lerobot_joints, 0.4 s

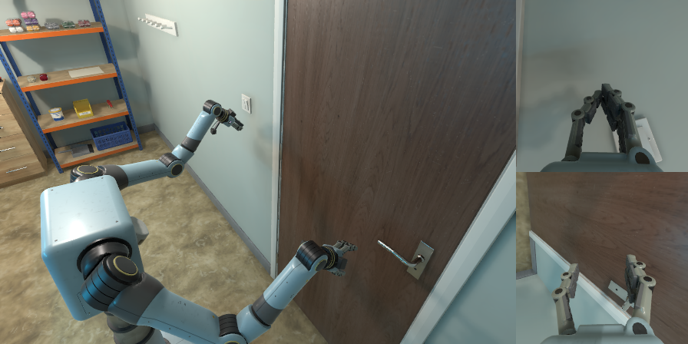R joints 43 31 90 32 -78 72, 693 -429 964, 77 2 -64, 60 30 74, 75. L joints 74 14 65 3 -87 -18, 774 402 1093, 71 17 -69, 3 96 27, 0. Torso joints 347. Camera 128 -773 1747, 44 69 -58, 84 -55 -2
{"right_j1.pos": 43.5, "right_j2.pos": 30.6, "right_j3.pos": 89.6, "right_j4.pos": 31.7, "right_j5.pos": -77.6, "right_j6.pos": 72.1, "right_grip.pos": 72, "left_j1.pos": 73.6, "left_j2.pos": 13.9, "left_j3.pos": 64.6, "left_j4.pos": 3.1, "left_j5.pos": -87.1, "left_j6.pos": -17.7, "left_grip.pos": 0, "t1.pos": 347.0}

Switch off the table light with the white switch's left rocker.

{"right_j1.pos": 50.3, "right_j2.pos": 29.5, "right_j3.pos": 83.5, "right_j4.pos": 22.1, "right_j5.pos": -68.8, "right_j6.pos": 87.4, "right_grip.pos": 72, "left_j1.pos": 74.0, "left_j2.pos": 20.9, "left_j3.pos": 69.2, "left_j4.pos": 6.5, "left_j5.pos": -77.1, "left_j6.pos": -28.5, "left_grip.pos": 0, "t1.pos": 347.0}
